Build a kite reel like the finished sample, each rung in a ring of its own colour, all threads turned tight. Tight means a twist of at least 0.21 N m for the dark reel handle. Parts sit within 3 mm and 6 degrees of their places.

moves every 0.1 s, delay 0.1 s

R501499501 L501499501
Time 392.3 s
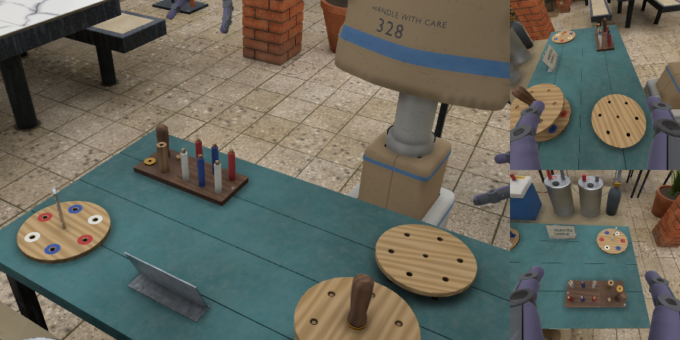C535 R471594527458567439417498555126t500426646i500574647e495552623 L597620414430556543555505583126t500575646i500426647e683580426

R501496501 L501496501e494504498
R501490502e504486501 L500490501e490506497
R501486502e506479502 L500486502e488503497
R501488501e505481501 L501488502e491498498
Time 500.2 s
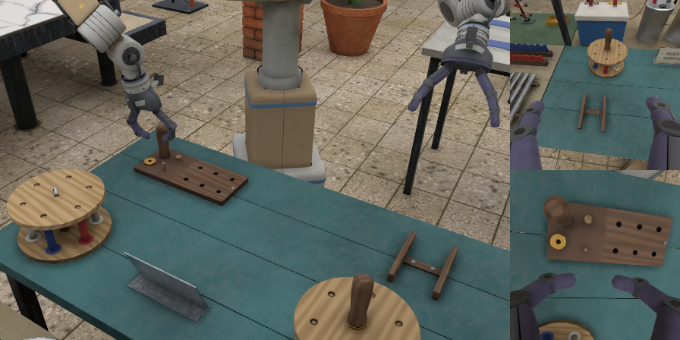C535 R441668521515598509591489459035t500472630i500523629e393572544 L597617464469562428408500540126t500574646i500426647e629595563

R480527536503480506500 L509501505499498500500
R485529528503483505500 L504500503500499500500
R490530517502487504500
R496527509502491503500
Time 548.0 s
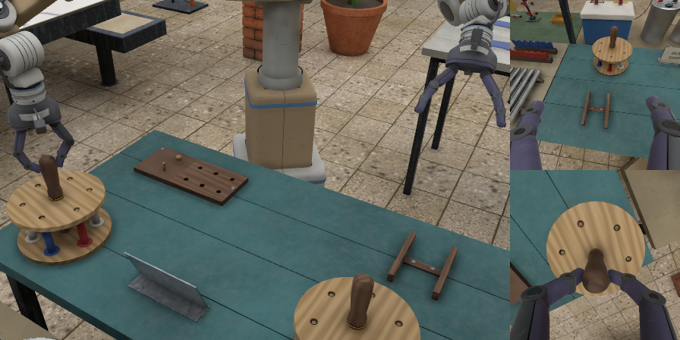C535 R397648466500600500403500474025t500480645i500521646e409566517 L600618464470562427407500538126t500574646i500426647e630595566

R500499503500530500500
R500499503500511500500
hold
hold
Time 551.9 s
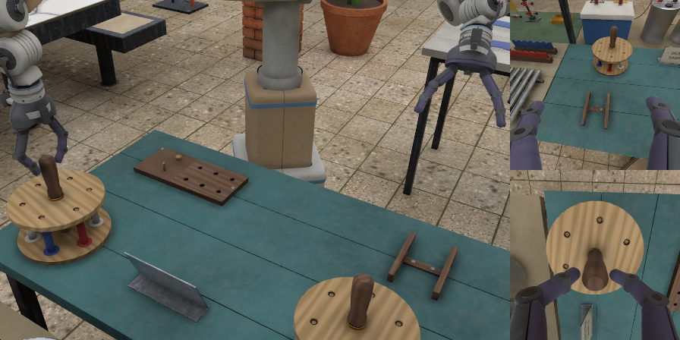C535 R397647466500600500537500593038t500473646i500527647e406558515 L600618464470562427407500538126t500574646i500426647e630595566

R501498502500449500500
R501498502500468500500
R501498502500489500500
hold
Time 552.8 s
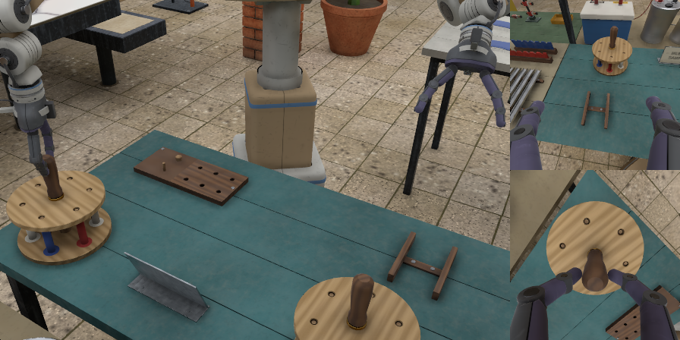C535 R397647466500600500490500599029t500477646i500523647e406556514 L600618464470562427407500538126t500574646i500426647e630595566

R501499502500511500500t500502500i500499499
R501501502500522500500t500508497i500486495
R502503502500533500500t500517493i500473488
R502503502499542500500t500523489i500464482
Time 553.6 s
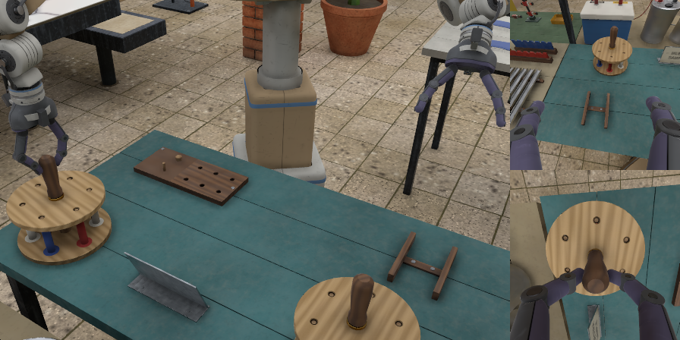C535 R396648466500600500576500565024t500480645i500521646e408559514 L600618464470562427407500538126t500574646i500426647e630595566

R502502501500551500500
R501502501500552500500
R501502501499552500500
R501502501499552500500
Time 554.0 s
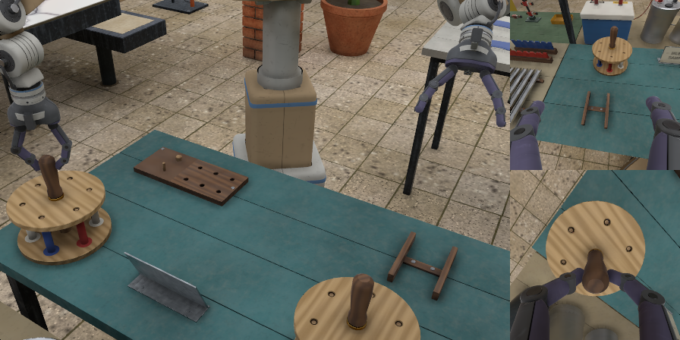C535 R397648466500600500600500494024t500480645i500521646e408561514 L600618464470562427407500538126t500574646i500426647e630595565

R501502501500551499500
R501502501500552499500
R501502500500553500500
R500502501500552500500
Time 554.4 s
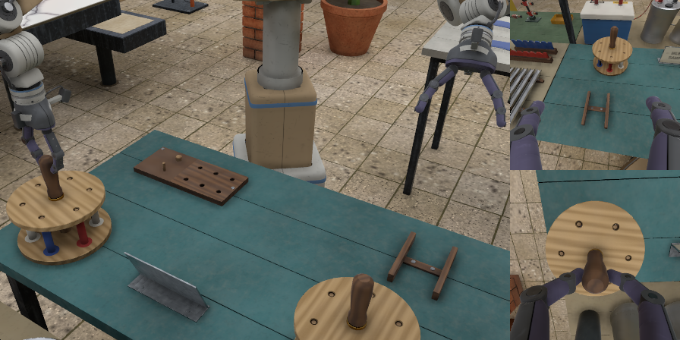C535 R397648466500600500567500426024t500480645i500520646e409562514 L600618464470562427407500538126t500574646i500426647e630595565

R500503501499551500500
R500503501499553500500
R500502501500553500500
R500502501500552500500
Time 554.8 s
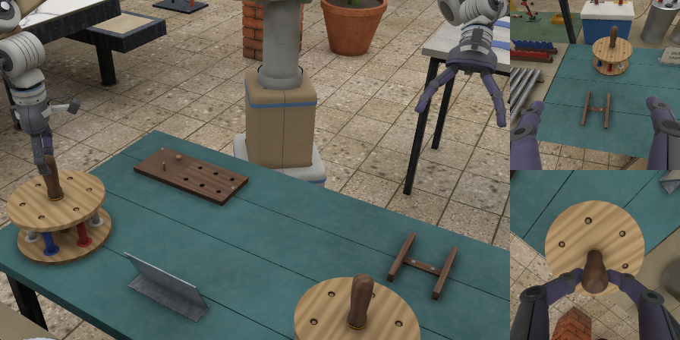C535 R397648466500600500497500400024t500479645i500520646e409563515 L600618464470562427407500538126t500574646i500426647e630595566

R500502501500549500500
R500502502499530500500
R500502502499513500500
hold
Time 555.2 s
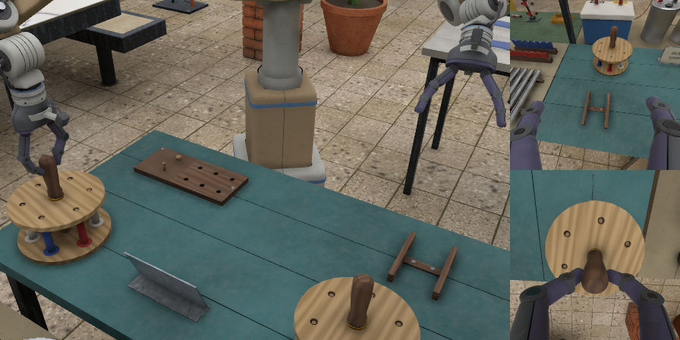C535 R397648466500600500446500416024t500479645i500520646e408565516 L600618464470562427407500538126t500574646i500426647e630595566

R500502502500501500500
R500499502500500500500
hold
hold
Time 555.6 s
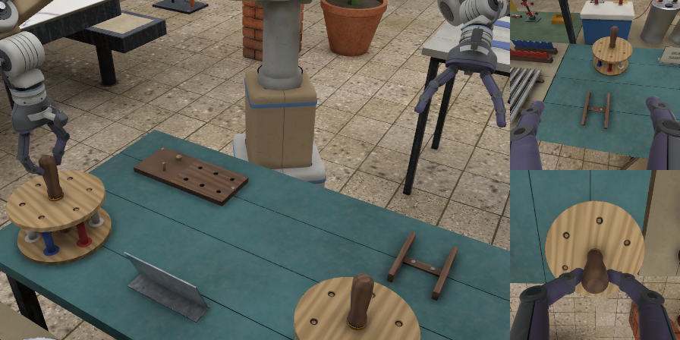C535 R397648466500600500446500416024t500479645i500520646e408564516 L600618464470562427407500538126t500574646i500426647e630595566

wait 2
Rt500519492i500471487
R500499501t500508497i500487496
Rt500499500i500501500
R500498502t500498500i500503500
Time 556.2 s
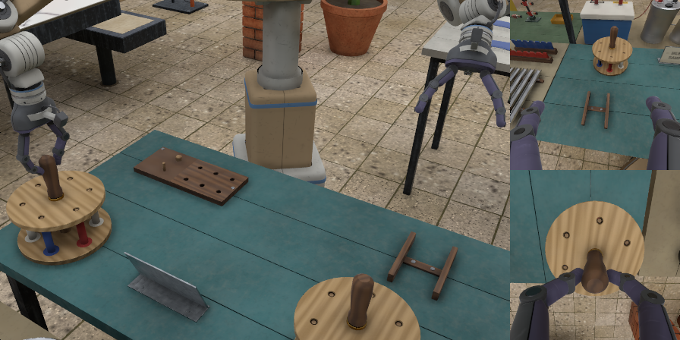C535 R397648466500600500445500416025t500478645i500520646e408564516 L600618464470562427407500538126t500574646i500426647e630595566

Rt500496500i500505500
Rt500486500i500515500
Rt500485500
Rt500491500i500510500
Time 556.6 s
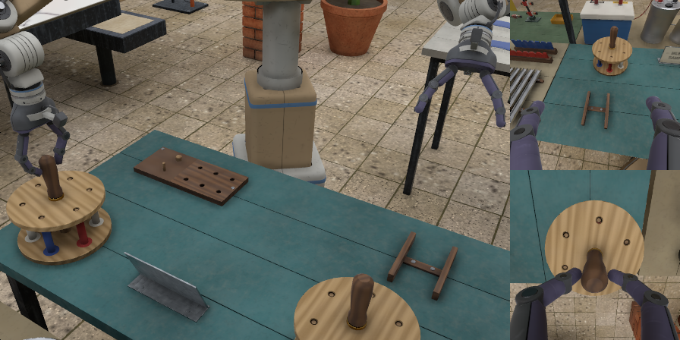C535 R397648466500600500445500417044t500469645i500530646e408564516 L600618464470562427407500538126t500574646i500426647e630595566

hold
Rt500500501
hold
R502493503499499500500
R502484501498498501500e492494504
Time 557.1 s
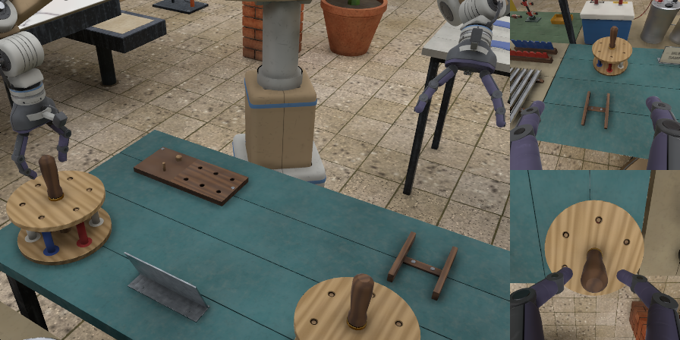C535 R397648466500600500445500417057t500463646i500536646e408565517 L600618464470562427407500538126t500574646i500426647e630595566

R502481504498497501500e487485503
R504481509499496501500e483482506
R508480517499495501500e476482516
R512478525498494501500e472482523
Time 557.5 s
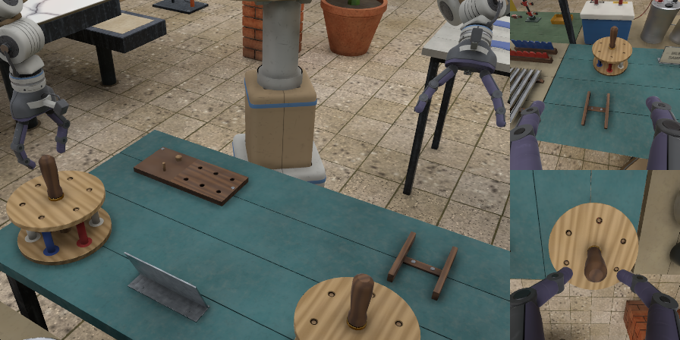C535 R398641468498600497449496414057t500463646i500536646e399558522 L600618464470562427407500538126t500574646i500426647e630595566

R516479532497493501500e472481527
R520480538497492502500e474478529
R521482540497492502500e480477524
R521483540497492502500e484478522
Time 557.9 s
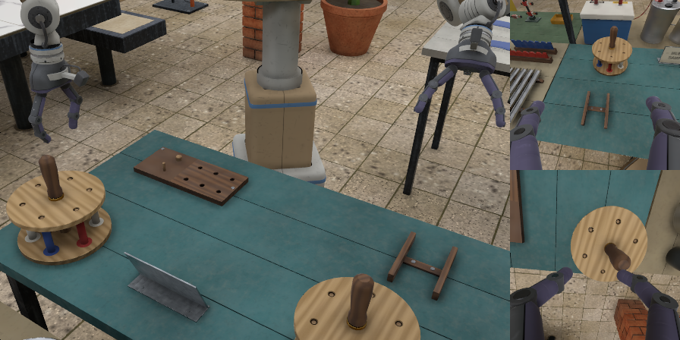C535 R405633482495600492459491409057t500463646i500536646e387549535 L600618464470562427407500538126t500574646i500426647e630595566

R519486533497493502500
R514489524498495501500
R508492514499497500500
hold
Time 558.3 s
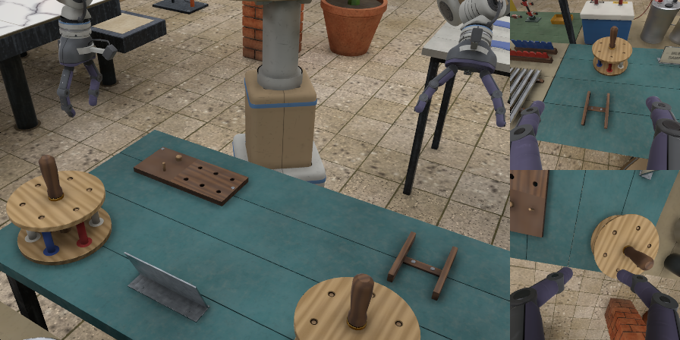C535 R412628495493599488467486406057t500463646i500536646e384544541 L600618464470562427407500538126t500574646i500426647e630595566

R501498501
hold
hold
hold
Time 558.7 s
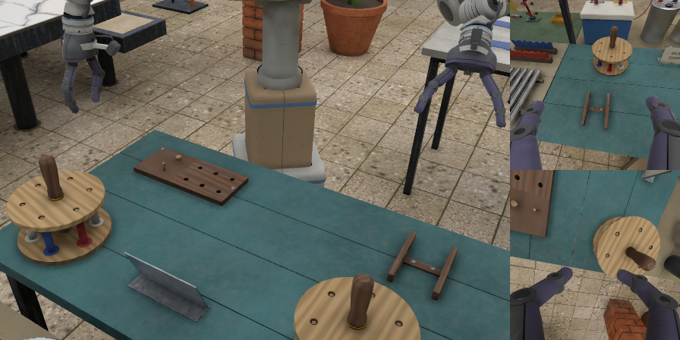C535 R412627495494599488468486406057t500463646i500536646e384544542 L600618464470562427407500538126t500574646i500426647e629595566

hold
R500498500
hold
R501499500
hold
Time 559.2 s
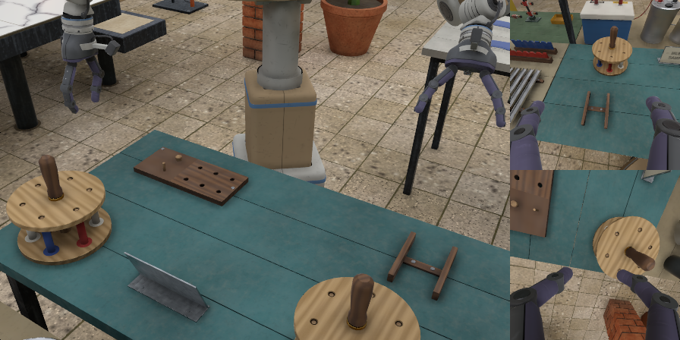C535 R412627495494599488468486406057t500463646i500536646e384544541 L600618464470562427407500538126t500574646i500426647e630595566

hold
hold
hold
hold
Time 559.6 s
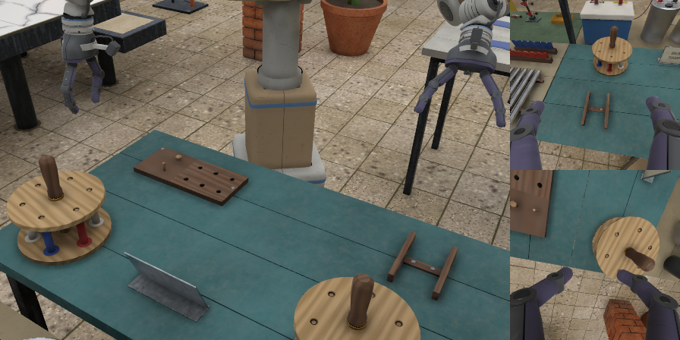C535 R412627495494599488468486406057t500463646i500536646e384544541 L600618464470562427407500538126t500574646i500426647e630595566

hold
hold
hold
hold
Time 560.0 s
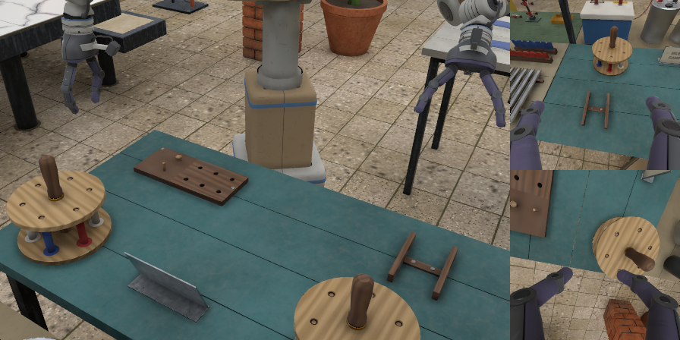C535 R412627495494599488468486406057t500463646i500536646e384544541 L600618464470562427407500538126t500574646i500426647e630595566

done
